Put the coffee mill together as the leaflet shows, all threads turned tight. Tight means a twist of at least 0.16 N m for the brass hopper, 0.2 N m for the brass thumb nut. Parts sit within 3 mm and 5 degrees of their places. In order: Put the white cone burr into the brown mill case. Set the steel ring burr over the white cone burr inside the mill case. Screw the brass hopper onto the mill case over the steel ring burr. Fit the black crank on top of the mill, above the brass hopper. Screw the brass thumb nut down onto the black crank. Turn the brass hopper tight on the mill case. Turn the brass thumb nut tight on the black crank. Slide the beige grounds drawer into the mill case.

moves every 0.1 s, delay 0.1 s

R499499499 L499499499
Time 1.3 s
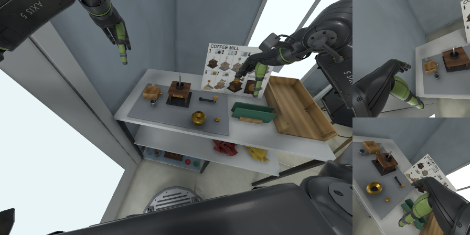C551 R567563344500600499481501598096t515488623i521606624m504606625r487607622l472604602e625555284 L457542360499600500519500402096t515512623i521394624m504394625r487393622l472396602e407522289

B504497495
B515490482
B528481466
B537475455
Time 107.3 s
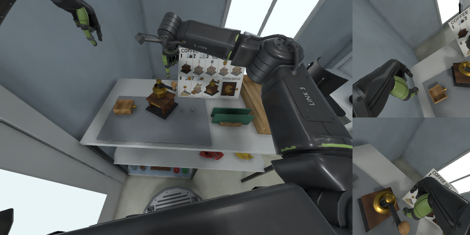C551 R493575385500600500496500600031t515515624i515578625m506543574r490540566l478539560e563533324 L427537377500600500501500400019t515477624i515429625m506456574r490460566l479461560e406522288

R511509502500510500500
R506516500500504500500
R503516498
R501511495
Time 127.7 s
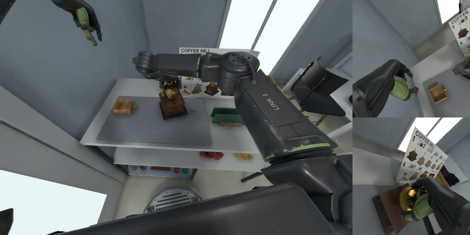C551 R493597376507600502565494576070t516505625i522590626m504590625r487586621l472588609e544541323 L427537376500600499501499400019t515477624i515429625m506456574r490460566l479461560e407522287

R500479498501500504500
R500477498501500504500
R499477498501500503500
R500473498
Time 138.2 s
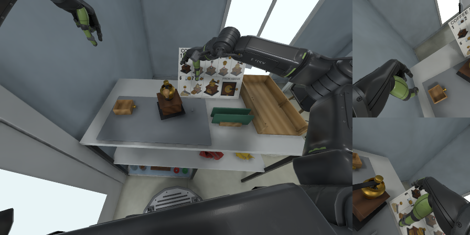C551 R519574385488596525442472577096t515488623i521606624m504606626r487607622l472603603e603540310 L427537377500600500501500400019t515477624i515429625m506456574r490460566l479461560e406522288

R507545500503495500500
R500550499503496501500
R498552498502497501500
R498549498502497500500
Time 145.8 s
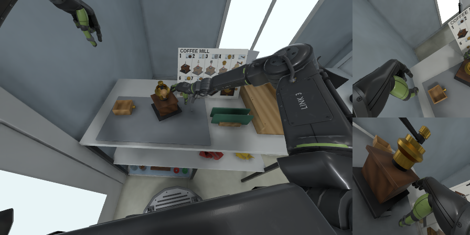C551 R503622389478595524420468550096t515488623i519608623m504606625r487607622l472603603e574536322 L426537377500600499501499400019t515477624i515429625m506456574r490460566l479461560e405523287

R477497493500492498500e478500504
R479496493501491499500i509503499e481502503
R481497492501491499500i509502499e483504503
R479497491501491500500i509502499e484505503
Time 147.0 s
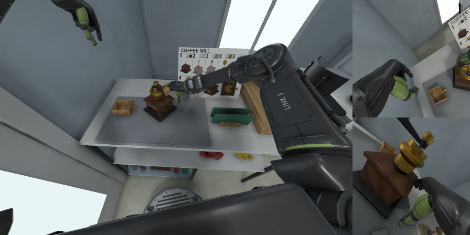C551 R494621390476595520413470540096t515488623i522606624m504606625r487607622l472603603e563537324 L427537376500600499501499400019t515477624i515429625m506456574r490460566l479461560e406522287

hold
hold
hold
Ri507504498
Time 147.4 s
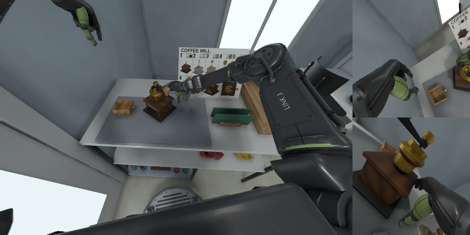C551 R494621389477595520413470540096t515488623i523608623m504606625r487607622l472603603e563537324 L427537376500600499501499400019t515477624i515429625m506456574r490460566l479461560e406522287

Ri506502499
Ri505501499
Ri505499500
Ri504497501
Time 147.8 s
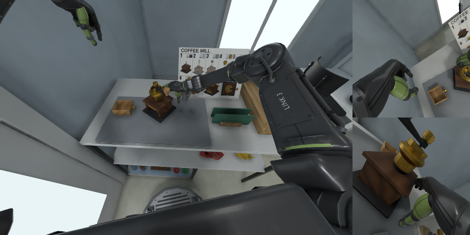C551 R493621389477595520413471539096t515488623i523607623m504606625r487607622l472603603e563537324 L427537376500600500501500400019t515477624i515429625m506456574r490460566l479461560e406522287

Ri504497501
Ri503496502
Ri503495502
Ri502493502
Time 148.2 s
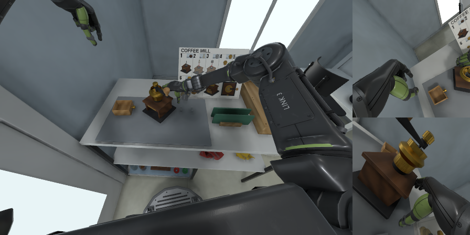C551 R493621389477595520413471538096t515488623i523603625m504606625r487607622l472603603e563537324 L427537376500600500501500400019t515477624i515429625m506456574r490460566l479461560e406522287

hold
Ri502496501
Ri501497501
hold
Ri501499500
hold
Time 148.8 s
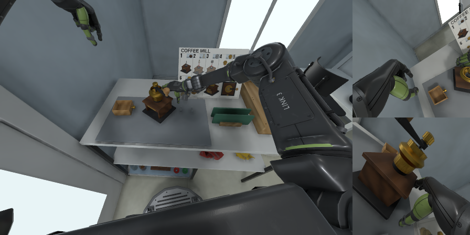C551 R492621389476595520412470537096t515488623i522596627m504606625r487607622l472603603e563537324 L427537377500600500501500400019t515477624i515429625m506456574r490460566l479461560e406522288

Ri500501499
Ri500501500
Ri500500501
Ri500499501
Ri500501499
Ri500503499
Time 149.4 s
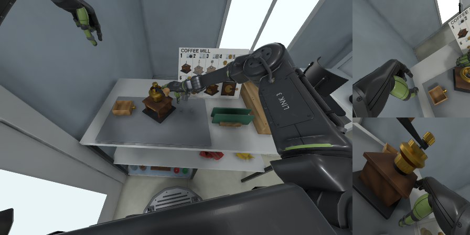C551 R492621388476595520412470537096t515488623i521595627m504606625r487607622l472603603e563537324 L427537377500600500501500400019t515477624i515429625m506456574r490460566l479461560e406522288

Ri500505498
hold
Ri500503499
hold
hold
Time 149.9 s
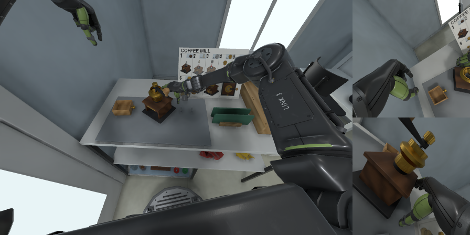C551 R492621388476595520412470537096t515488623i520599626m504606625r487607622l472603603e563537324 L427537377500600500501500400019t515477624i515429625m506456574r490460566l479461560e406522288

Ri501500500
Ri501499500
hold
Ri500499501
Ri500499501
Ri500497501
hold
Ri501499500
Ri501501500
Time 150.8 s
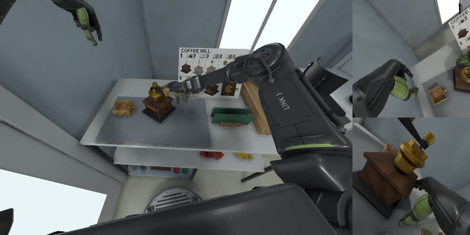C551 R492621388476595520412471537096t515488623i521597627m504606625r487607622l472603603e563537324 L427537377500600500501500400019t515477624i515429625m506456574r490460566l479461560e406522288

hold
Ri500502499
hold
Ri500502499
hold
Ri500501500
Ri500500501
Ri500499500
Ri500501500
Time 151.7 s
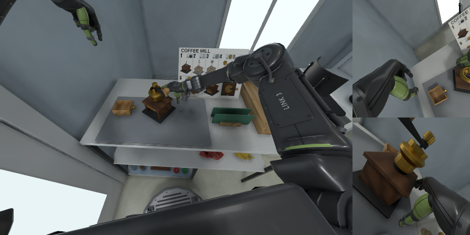C551 R492621388476595520412471537096t515488623i521599626m504606625r487607622l472603603e563537324 L427537377500600500501500400019t515477624i515429625m506456574r490460566l479461560e407522288

Ri500506498
Ri500508498
hold
Ri500503499
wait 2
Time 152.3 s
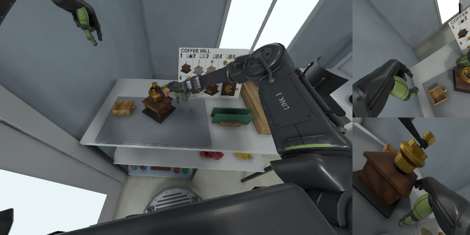C551 R492621388476595520412471537096t515488623i521605624m504606625r487607622l472603603e563537324 L427537377500600500501500400019t515477624i515429625m506456574r490460566l479461560e407522288

Ri500501500
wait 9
Ri501501500
hold
R499499499
R494498498500497500500
R488498496499495500500
R482498494499493500500
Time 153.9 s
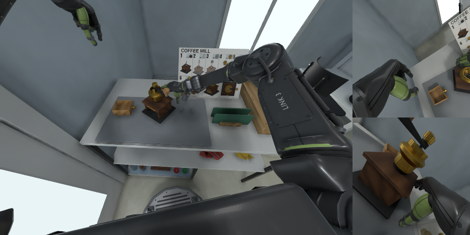C551 R491621388476595519411471536096t515488623i521605625m504606625r487607622l472603603e561537324 L427537377500600500501500400019t515477624i515429625m506456574r490460566l479461560e406522288

R478498490499492501500
R474498486499492501500i504506498
R471498483498491500500i506510497
R469498480499491499500i508513496
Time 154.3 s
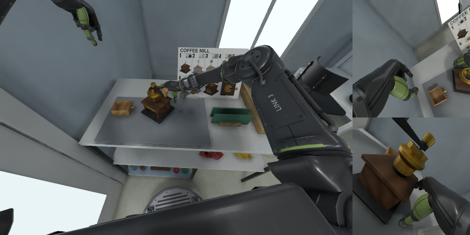C551 R485620387473595515410469530096t515488623i515599626m504607625r487607622l472603603e554539324 L427537376500600499501499400019t515477624i515429625m506456574r490460566l479461560e405522287

R476497482500492499500i509509497
R489496491i510505498
R501496503i511503499
R510495509502497500500i509503499
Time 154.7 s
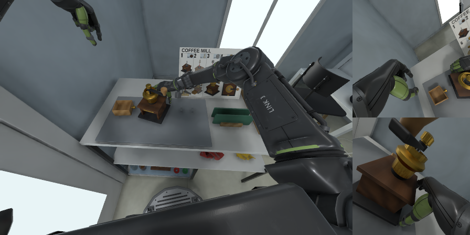C551 R479620385473596512408471526096t515488623i517608623m504607625r487607622l472603603e552539324 L427537376500600499501499400019t515477624i515429625m506456574r490460566l479461560e407522286

R515494508502501500500i508503499
R526492500502507499500i504503499
R533490488502512499500i497500500
R540488479503515499500i494498501
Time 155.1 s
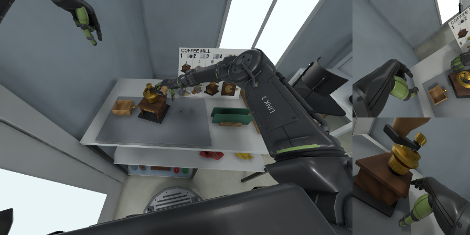C551 R486618389474596514409471528096t515488623i527608623m504607625r487607622l472603603e556539325 L427536377500600500501500400019t515477624i515429625m506456574r490460566l479461560e407522288

R544486474503517499500
R541487471501518500500
R533490467500519500500i499500500e563518479
R522494463499518499500e551531480
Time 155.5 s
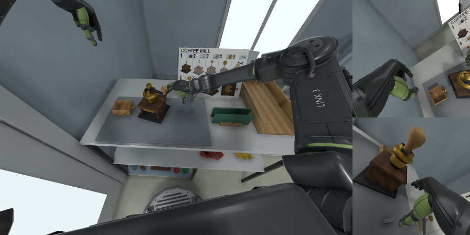C551 R503613380480595523418470550096t515488623i522605624m504606625r487607622l472603603e584533319 L427537377500600500501500400019t515477624i515429625m506456574r490460566l479461560e406522288

R513495461499518498500e536531483
R502498458498519499500e516523492
R493499456497519500500e500516501
R488499454497519500500
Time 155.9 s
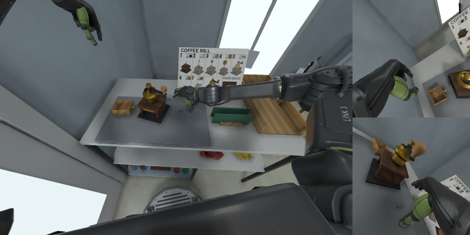C551 R510611363488596526435472571096t515488623i521606624m504606625r487607622l472603603e601545312 L427536377500600499501499400019t515477624i515429625m506456574r490460566l479461560e406522288

R488501453497519500500
R488501453497519500500e469504518
R488502453497519500500
R485502458497519499500
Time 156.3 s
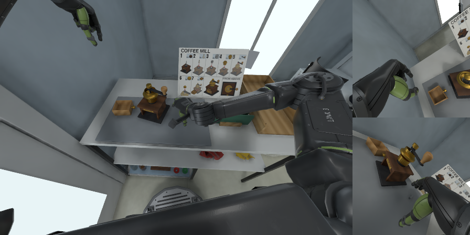C551 R506611343494597525458475587096t515488623i521606624m504606625r487607622l472603603e593549317 L427537377500600499501499400019t515477624i515429625m506456574r490460566l479461560e406522288

R482503464496519499500
R478502473497518500500e440506515
R474503481497518501500e438497511
R471503490498519501500e439491507
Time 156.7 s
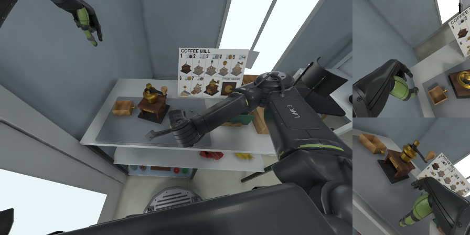C551 R499612328500598521484479596096t515488623i521606624m504606625r487607622l472603603e571554324 L427537377500600499501499400019t515477624i515429625m506456574r490460566l479461560e407523288

R469503495498519501500e442488502
R467502498498519501500e444488497
R466501499498519501500e450494494
R467502500498518502500e457508491
